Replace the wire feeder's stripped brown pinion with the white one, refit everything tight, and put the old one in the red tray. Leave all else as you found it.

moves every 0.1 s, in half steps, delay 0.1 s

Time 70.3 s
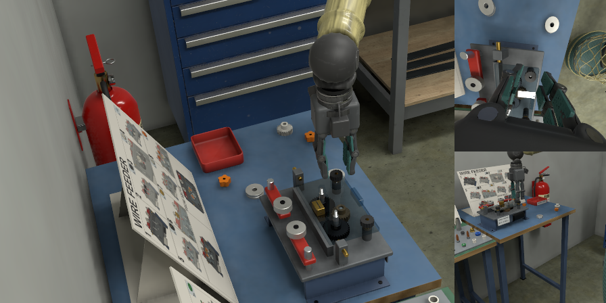C537 R529713513500600500599500511037e569634625

R500528500500500500462e492512500
R501514502
hold
R500500500
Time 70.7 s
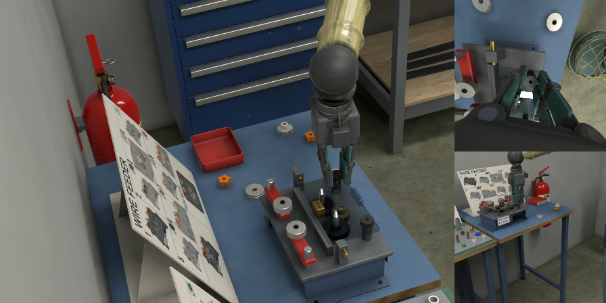C537 R529718513500600500599500511022e567636625

hold
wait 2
R500500500500454500500e488518508
R500500500500408500500e475536514
R499500498500390500500e469544516
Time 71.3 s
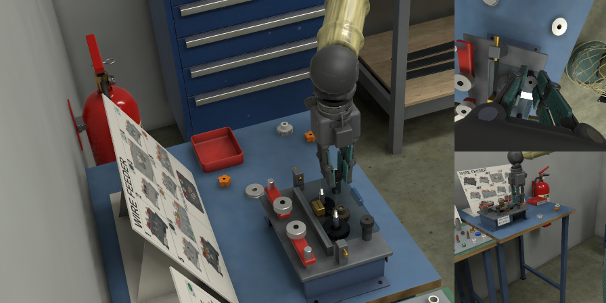C537 R529718513500600500594500533021e566637626

R499500498500388500500e471544515
R499500498500390500500e474542512
R499500498498392501500
R499500498498392501500e478538511
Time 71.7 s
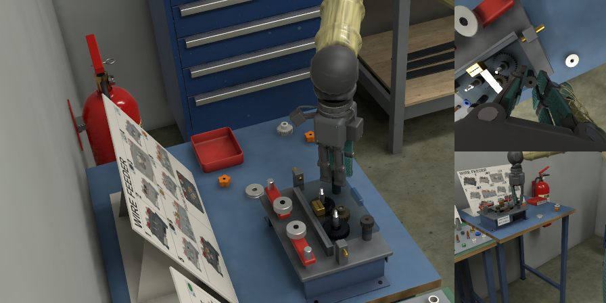C537 R530718513500600500540500592021e561646629

R499500498500394500500
R499500498500394500500e480536508
R499500498498392501500
R499500498498394501500e483534505
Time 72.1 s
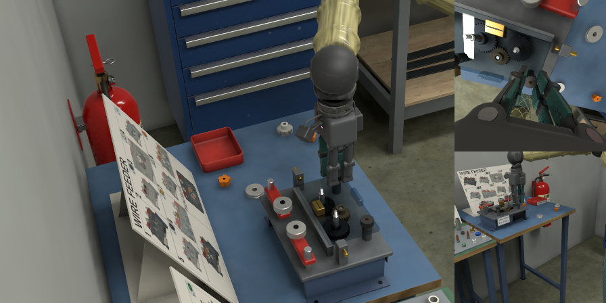C537 R530718514500600500463500593021e557653630

R499500498500394500500
R499500498500394500500e484532503
R499500498498392501500
R499500498498394501500e486530502
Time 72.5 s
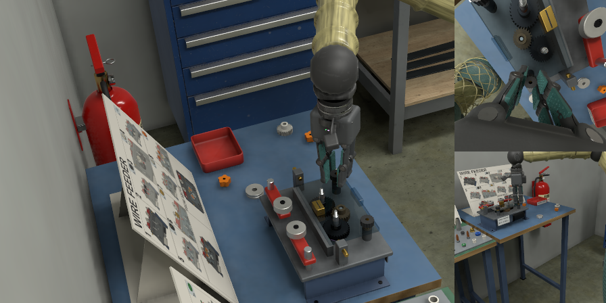C537 R530718514500600500408500539021e553660631

R499500498500394500500
R499500498500392500500e487526500
R499500498500394500500e485530500
R501500498500394500500
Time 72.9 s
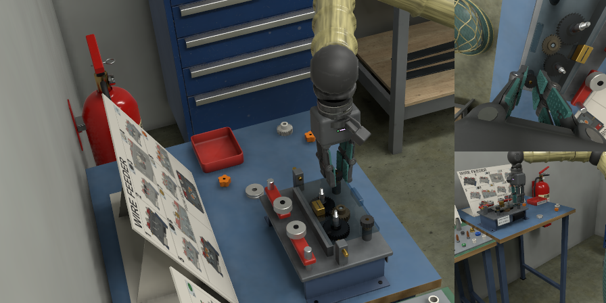C537 R529718514500600500408500461021e551665632

R501500498500394500500e489526499
R501500498500394500500
R501500498500392500500e491524499
R501500498500394500500
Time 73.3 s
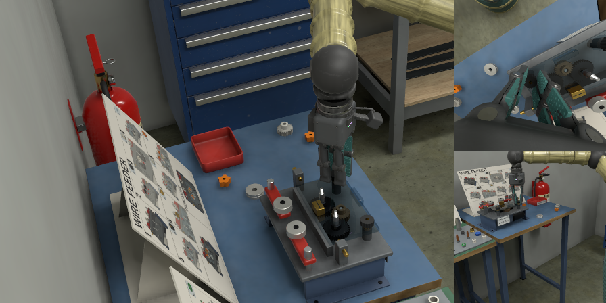C537 R529718514500600500463500407021e548671632

R501500498500394500500e491524499
R501500498500394500500
R501500498499394498500e491522499
R501500498500392500500
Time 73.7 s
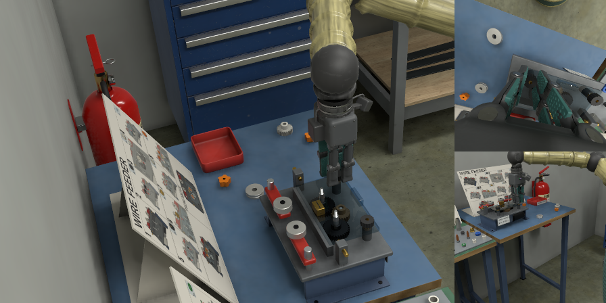C537 R529717513500600500540500408021e547675632

R502500499500394500500e493520498
R502500499500422500500
R502500499500464500500
hold
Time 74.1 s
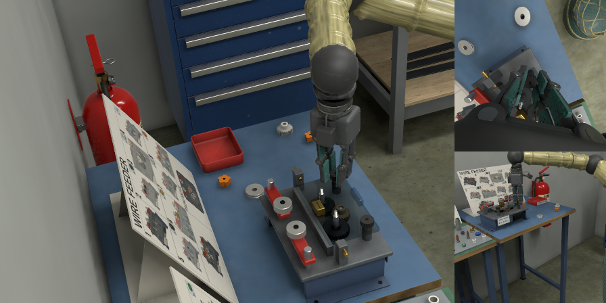C537 R529717513500600500587500451021e545679631

hold
R502500499500544500511e500500500
R502500499500586500500
R499500498500604500500
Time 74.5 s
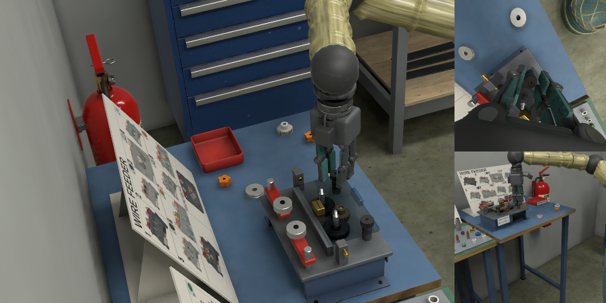C537 R529718513500600500575500434032e545679631

R499498498500604500500e507480502
R502498499500604500500
R500498500500604500500e507482504
R502498499500604500500
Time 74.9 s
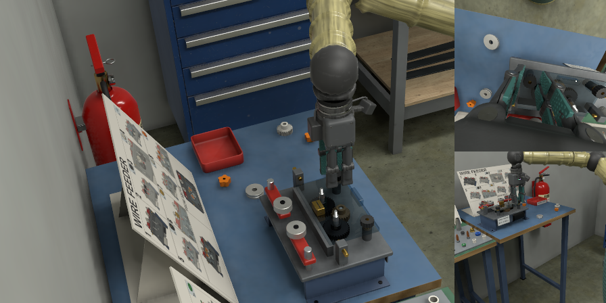C537 R529718513500600500507500400032e547674632

R502500499500604500500e507482502
R500498500500604500500
R500500500500604500500e509480501
R502498499500604500500
